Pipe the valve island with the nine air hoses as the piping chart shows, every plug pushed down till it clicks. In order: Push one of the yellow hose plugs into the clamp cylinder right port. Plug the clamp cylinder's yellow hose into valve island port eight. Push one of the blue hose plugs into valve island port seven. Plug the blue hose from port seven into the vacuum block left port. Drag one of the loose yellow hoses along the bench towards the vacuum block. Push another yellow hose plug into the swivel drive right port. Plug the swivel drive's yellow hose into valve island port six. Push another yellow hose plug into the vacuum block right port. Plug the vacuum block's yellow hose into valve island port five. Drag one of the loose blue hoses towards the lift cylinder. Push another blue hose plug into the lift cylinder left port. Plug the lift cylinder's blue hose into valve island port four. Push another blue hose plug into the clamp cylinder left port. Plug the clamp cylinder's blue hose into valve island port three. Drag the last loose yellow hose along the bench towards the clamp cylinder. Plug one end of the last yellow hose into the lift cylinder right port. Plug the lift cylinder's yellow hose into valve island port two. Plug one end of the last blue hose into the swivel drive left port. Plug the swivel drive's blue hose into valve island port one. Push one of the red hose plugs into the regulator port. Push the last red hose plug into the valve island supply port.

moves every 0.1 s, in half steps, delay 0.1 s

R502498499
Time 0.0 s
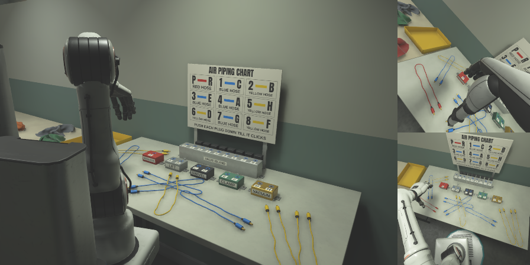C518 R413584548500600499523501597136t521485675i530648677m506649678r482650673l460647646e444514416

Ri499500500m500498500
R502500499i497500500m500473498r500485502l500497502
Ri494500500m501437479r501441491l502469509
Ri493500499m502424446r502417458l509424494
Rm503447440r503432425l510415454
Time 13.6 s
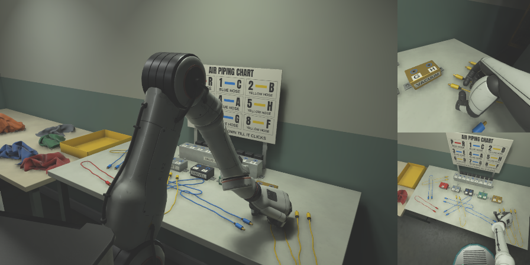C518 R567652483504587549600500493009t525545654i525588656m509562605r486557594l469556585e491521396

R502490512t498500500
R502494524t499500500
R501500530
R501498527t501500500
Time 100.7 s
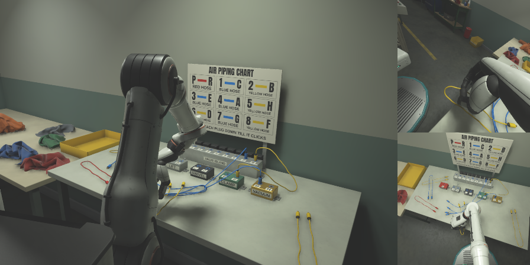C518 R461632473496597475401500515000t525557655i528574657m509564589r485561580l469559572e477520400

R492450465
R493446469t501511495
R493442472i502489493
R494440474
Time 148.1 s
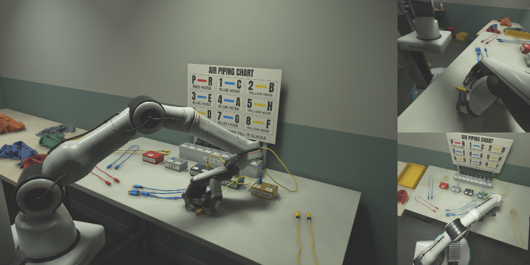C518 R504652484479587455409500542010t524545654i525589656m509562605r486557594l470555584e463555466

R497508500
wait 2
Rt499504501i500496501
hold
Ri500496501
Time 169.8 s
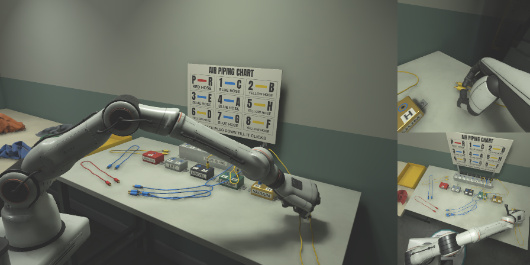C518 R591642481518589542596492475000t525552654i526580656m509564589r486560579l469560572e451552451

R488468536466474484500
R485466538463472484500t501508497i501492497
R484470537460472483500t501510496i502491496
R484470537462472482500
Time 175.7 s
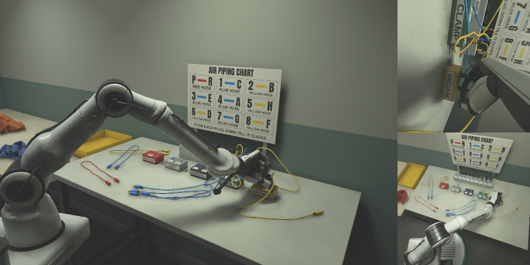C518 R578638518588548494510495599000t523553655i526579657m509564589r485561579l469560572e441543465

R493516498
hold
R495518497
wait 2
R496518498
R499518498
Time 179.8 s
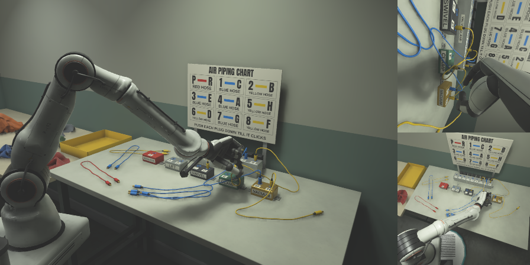C518 R548625518583556493512494599009t524545655i525589657m508562605r486557594l469555584e417524461

R534492472518530516500
R537492470521532516500
R536492468523530515500
R537492467521530513500
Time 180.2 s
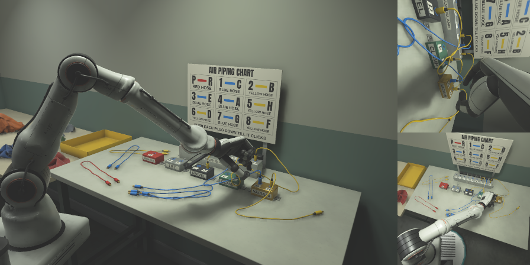C518 R555625511572567485536483592009t524545655i525589657m508562605r486557594l469555584e419524461

R536494468521530513500
R535494466523530512500
R536494465524528511500
R538496464524528511500
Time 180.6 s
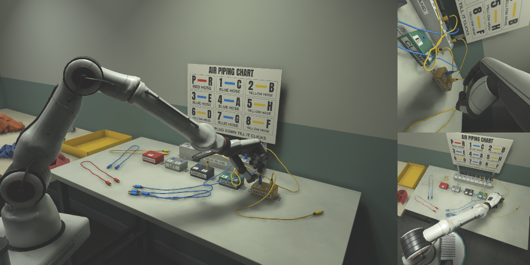C518 R562624504561577482557473578009t524545655i525589657m508562605r486557594l469555584e422526461

R536498465526528512500
R538498464527530514500
R540498460528534521500
R540500460532538526500
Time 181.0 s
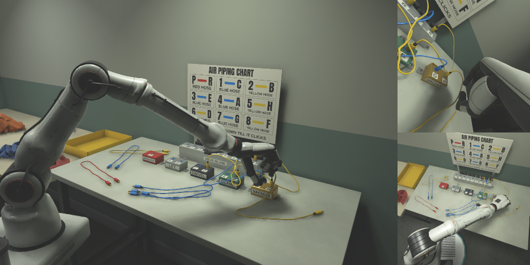C518 R570626497547587486576468557009t524545655i525589657m508562605r486557594l469555584e427530460

R540500460532534523500
R540502457531530516500
R537504460529528510500
R535508458529528510500
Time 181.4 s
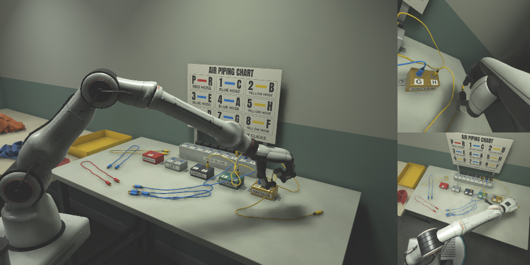C518 R578627490530595499592472528009t524545655i525589657m508562605r486557594l469555584e434535458

R534510459529526510500
R535512461528524508500
R534512462528524508500
R534514462530526509500
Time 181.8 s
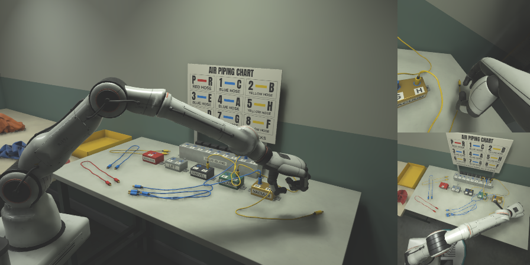C518 R585630483523596515597476504009t524545655i525589657m508562605r486557594l469555584e441541455

R534516459532526510500
R532516461533524512500
R532516461532524510500
R529518466530522509500
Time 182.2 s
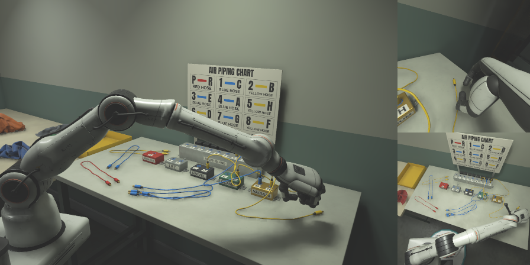C518 R593634475518592534597488481009t524545655i525589657m508562605r486557594l469555584e448548451

R522520474525516508500
R515524480518512506500
R508530491510506502500
R502538496503504503500
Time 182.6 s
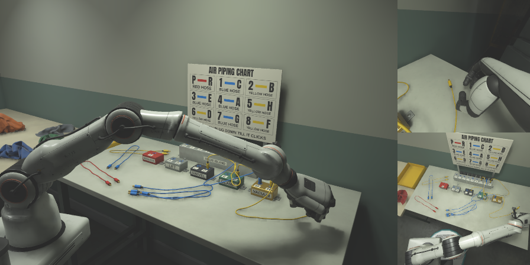C518 R597639471517587547595498469009t524545655i525589657m508562605r486557594l469555584e453556447

R500532497500502503500
R500520500
hold
hold
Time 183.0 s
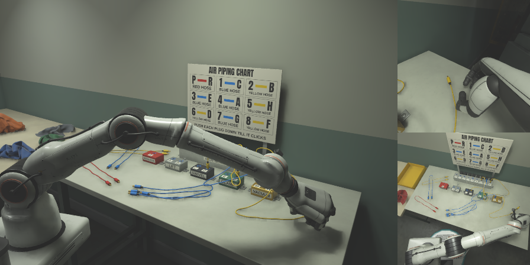C518 R598645470516587547595500468009t524545655i525589657m508562605r486557594l469555584e456560447

R497496500
hold
hold
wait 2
B498497500
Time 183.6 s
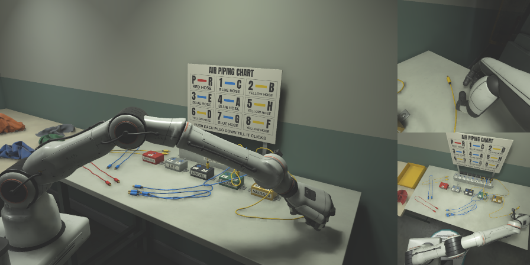C518 R598645470516587547595500468009t524545655i525589657m508562605r486557594l469555584e456560447

B491489500
B481478500
B471467500
B465460500
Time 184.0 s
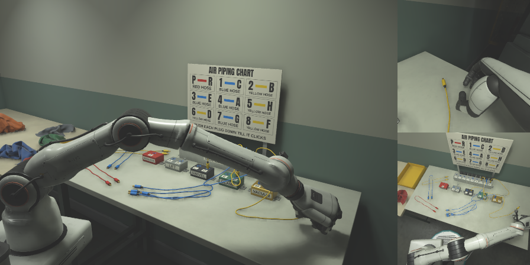C518 R603645464516587547595499468009t524545655i525589657m508562605r486557594l469555584e459560442

B463458500
B464458500
B467461500
B473469499
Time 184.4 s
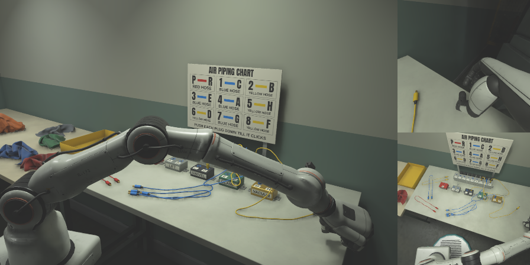C518 R618645442516587547595500468009t524545655i525589657m508562605r486557594l469555584e476560418

B481480499
B491491500
hold
hold
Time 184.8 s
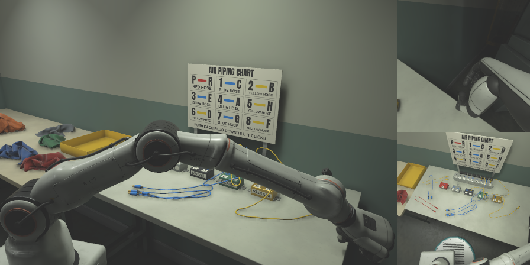C518 R622644436516587547595500468009t524545655i525589657m508562605r486557594l469555584e480559412

hold
hold
hold
hold
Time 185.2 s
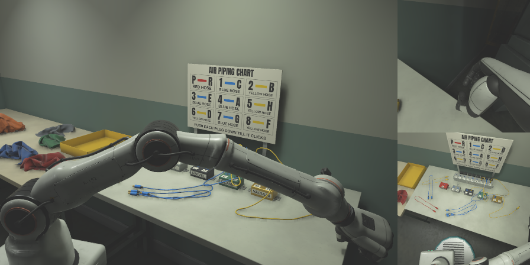C518 R622645436516587547595500468009t524545655i525589657m508562605r486557594l469555584e480560412

R497488500
R498478501
R495472507500502500500
R491478515503504503500
R487486529506508511500
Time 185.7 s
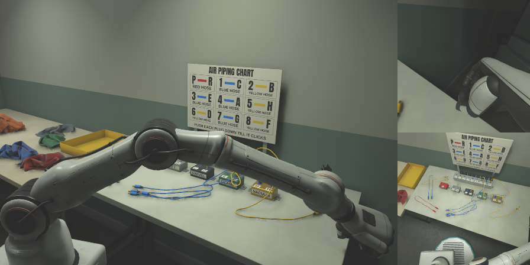C518 R622641436517587547595500468009t524545655i525589657m508562605r486557594l469555584e479558412

R482492541507514518500
R478496555505522522500
R474494563502528522500
R471496568500534518500
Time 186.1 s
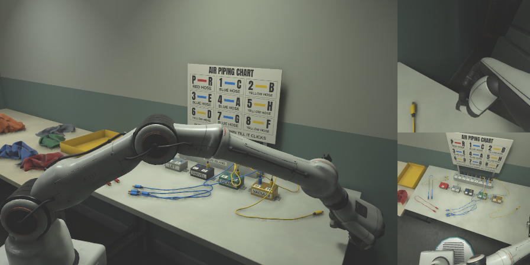C518 R618640445512586550590512458009t524545655i525589657m508562605r486557594l469555584e478557417

R469496567496536517500
R469496569493538511500
R467494571491540505500
R464496573487542497500
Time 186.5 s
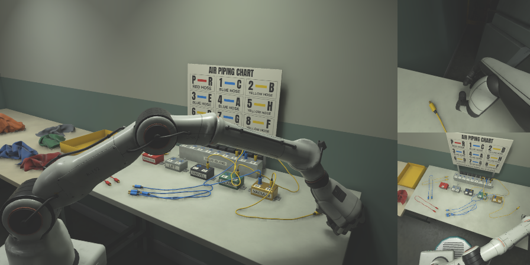C518 R613639458515588545574521435009t524545655i525589657m508562605r486557594l469555584e476555427

R464496573485544491500
R465498570487540485500
R467500566488536479500
R474502550491528479500
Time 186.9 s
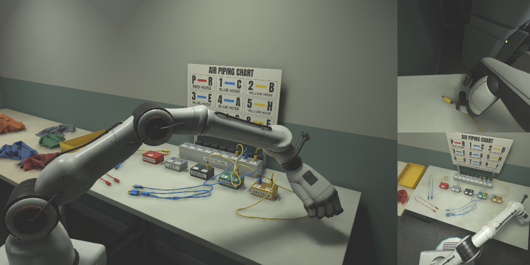C518 R606639473533589531551511414009t524545655i525589657m508562605r486557594l469555584e471554441

R479508538493520485500
R488518520495510491500
R495528509
R497526500498500501500
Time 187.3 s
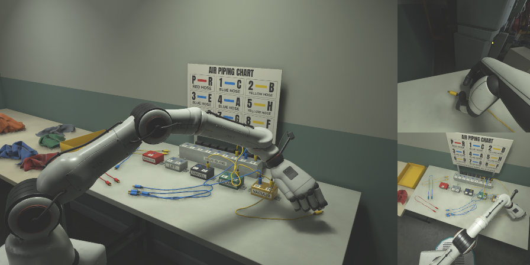C518 R603641481548586519537500407009t524545655i525589657m508562605r486557594l469555584e470559450

R499516498500500503500
hold
hold
hold
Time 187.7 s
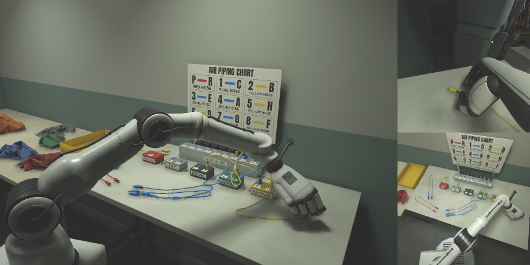C518 R603645481546587519537500407009t524545655i525589657m508562605r486557594l469555584e470560450

hold
R497498500
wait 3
R513506503
R526516507500498500500
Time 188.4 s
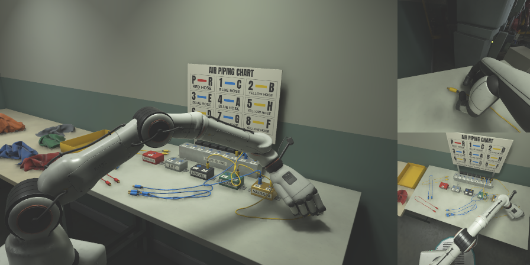C518 R603645481546587519537500407009t524545655i525589657m508562605r486557594l469555584e470560450

R528524508
R522522508
R518514506
R514508504
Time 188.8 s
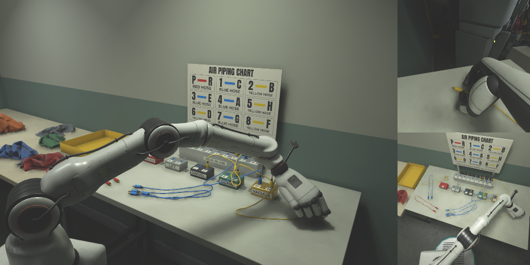C518 R609650483546587519538500407009t524545655i525589657m508562605r486557594l469555584e474570452

R507504502
R499504498
R496504498
R497506500
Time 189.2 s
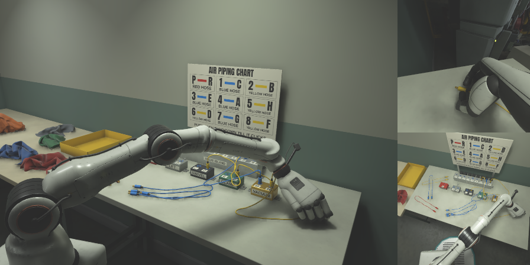C518 R611652484546587519538500408009t524545655i525589657m508562605r486557594l469555584e476574452

R497506500
hold
hold
Rt500504500i500495500
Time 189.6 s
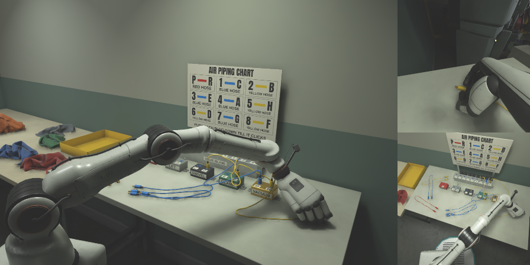C518 R611653484546586519538500408009t525545654i525588657m508562605r486557594l469555584e476574453

hold
Rt500504500i501495500
Rt500503500i501495500
R499500498i500495500
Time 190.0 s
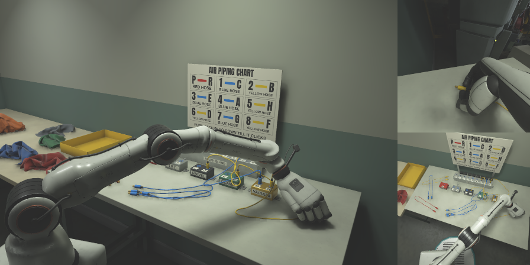C518 R611653484546587519538500408002t525549654i526583657m508561605r486557594l469555584e476574453

Rt499503500i500495500
Rt499501499i500498499
Rt500507497i501493496m500500497r500501497l501501497
Rt501512493i502487492m501500495r500500496l501501496
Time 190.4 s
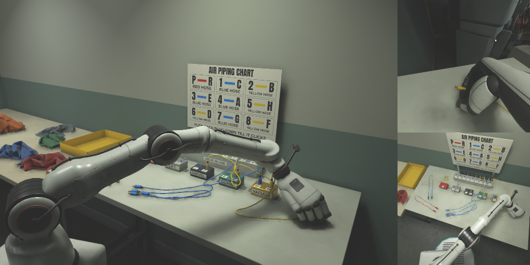C518 R611653484546587519538500408000t525550654i526581657m508561605r486557594l469555584e476574453

Rt502514493i503486492r500500496
Rt502513495i503487494m500500495r500500496l501501496
Rt501509497i502492497m500500496r500501496
Ri501491496m500500496r500501496l501501497
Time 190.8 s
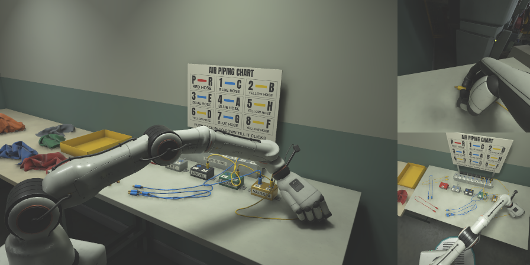C518 R611653484546587519538500408000t525551654i528579656m509561597r486557587l470557578e476574453

Rt501511495i500490495m500500496r500501496l500501497
Rt501513494i501488493m500500496r500501496l500501497
Rt502514493i502487493m500500496r500501496l500501497
R496490498t502515493i503486493m500501496r500501497l500501497
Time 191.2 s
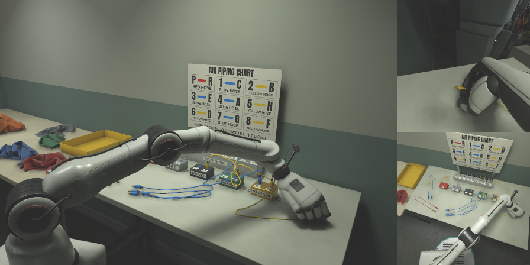C518 R611653484546587519538500408000t525551654i526579656m509562593r486558583l470558575e476574453

R496474498500500497500t502516493r500501497
R496448501500498497500t502514494i502487494m500502498r499502498
R494426505499494496500t501510496i500491496m500502498r499502498l500500499
R486424517493482498500i501490495r499502499
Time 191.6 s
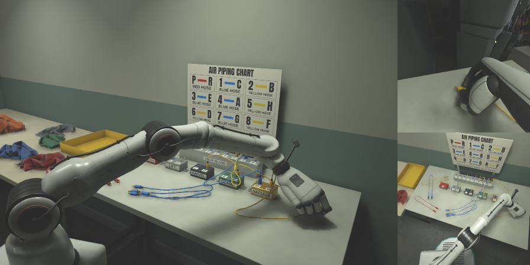C518 R611646484547586520539500408000t525551654i526579656m509563589r486560580l469559573e475571452

R475432533486468501500t501509496i501492496
R465438552478456502500t502511495i502490495
R455440565473444502500t502512494i502489494m500500501
R449440573469436500500t502514493i502487493
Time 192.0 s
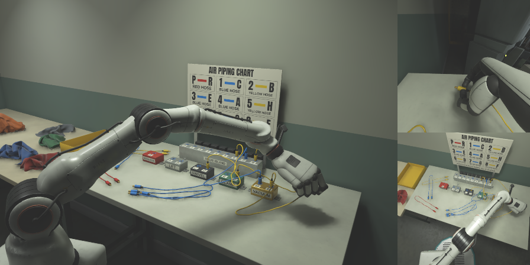C518 R603631495540589521567487427000t524551654i526579657m509564588r485561579l469559572e466554451

R448440576467434498500t503515492i503486492
R447444577466436497500t503516492i503485492
R445450578466436494500
R445454578468436490500
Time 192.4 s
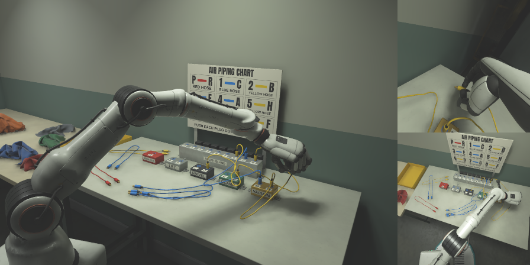C518 R594620509534593515590473465000t525551654i526578656m509564589r485561579l469559572e459545450

R443456578467434488500
R443460578467436485500
R443462578468440483500
R443470578469444481500
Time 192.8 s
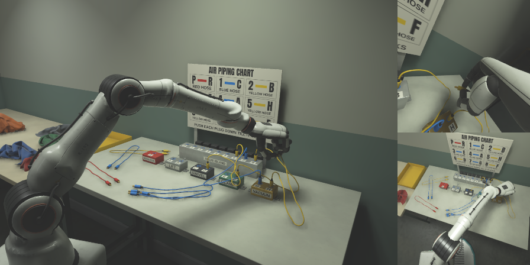C518 R581611528539592506589461525000t525551654i526578656m509564589r485561579l469559572e449536449

R441474577469444481500
R443480575469444479500
R443484575471444477500
R441490577470444476500
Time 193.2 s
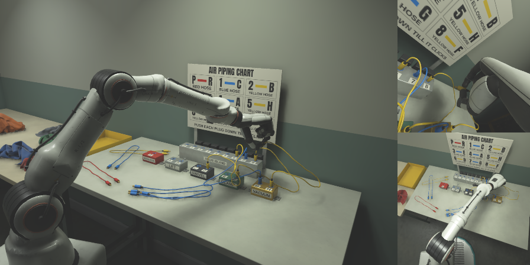C518 R570607543550587503567460563000t525551654i526578656m509564589r485561579l469559572e445534450

R442494574471446474500
R442498571473444470500
R443502570476438468500
R444508567475436466500
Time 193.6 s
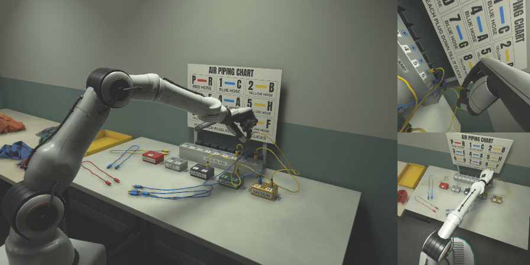C518 R559605560566575508525468591000t525551654i526578656m509564589r485561579l469559572e442533452

R445514566478440467500
R444516567481442464500
R447518567482444463500
R453522559486450467500
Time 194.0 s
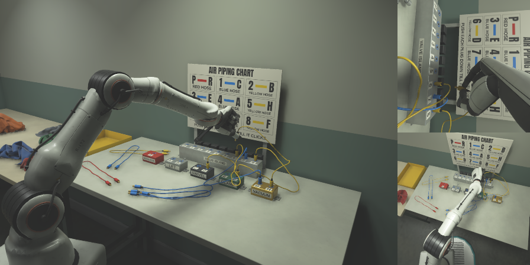C518 R546607578577556531471487595000t525551654i526578656m509564589r485561579l469559572e443536456

R463528549491460474500
R475534533493472482500
R487548519494482492500
R494550508497490500500
